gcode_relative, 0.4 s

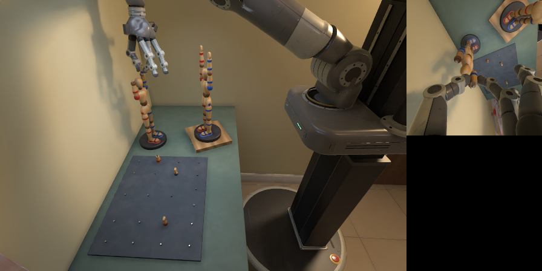R 707 -217 392, 8 16 -98, -87 50 1, 11, tips 0 -19 175, 30 95 176, 0 15 177, -30 97 176. Base. Camera 432 597 692, 4 -77 -63, -100 -2 -4

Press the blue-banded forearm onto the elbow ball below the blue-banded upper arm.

G91 G1 X18.2 Y-41.0 Z11.5 A0.0 B0.2 C-6.3 S0.0
